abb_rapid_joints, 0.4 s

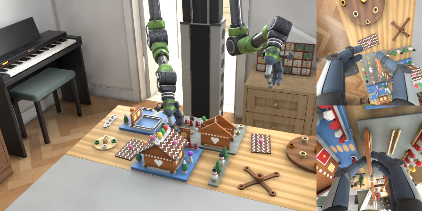R joints -30 20 62 -9 -39 -137, 584 110 75, 0 34 -94, -100 0 0, 5, tips 0 -12 146, 12 10 147, -12 11 147. L joints 45 5 121 36 -91 127, 449 489 294, 17 12 -98, 95 -29 12, 30, tips 0 24 145, 12 -23 146, -12 -24 147. Torso joints 745. Base. Camera 1863 635 951, -79 -39 -48, -41 91 -7
T_ROB_R: MoveAbsJ [-30.4,20.3,62.2,-9.4,-39.1,-137.0], vmax, fine, tool0;
T_ROB_R: g_MoveTo 5.0;
T_ROB_R: Set_thumb [0.0,-11.5,146.5];
T_ROB_R: Set_index [11.5,10.4,147.3];
T_ROB_R: Set_middle [-11.5,10.8,147.1];
T_ROB_L: MoveAbsJ [44.8,4.7,120.9,35.8,-90.9,127.3], vmax, fine, tool0;
T_ROB_L: g_MoveTo 30.3;
T_ROB_L: Set_thumb [0.0,24.0,145.0];
T_ROB_L: Set_index [11.5,-23.0,146.3];
T_ROB_L: Set_middle [-11.5,-23.7,146.8];
Set_torso [744.5];
Set_base [0.0,0.0,0.0];

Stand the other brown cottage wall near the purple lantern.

T_ROB_R: MoveAbsJ [-30.5,20.1,63.3,-9.3,-40.0,-137.2], vmax, fine, tool0;
T_ROB_R: g_MoveTo 0.0;
T_ROB_R: Set_thumb [0.0,3.9,137.9];
T_ROB_R: Set_index [11.5,-1.5,141.9];
T_ROB_R: Set_middle [-11.5,-1.0,141.6];
T_ROB_L: g_MoveTo 30.4;
T_ROB_L: Set_thumb [0.0,24.1,145.0];
T_ROB_L: Set_index [11.5,-22.4,146.2];
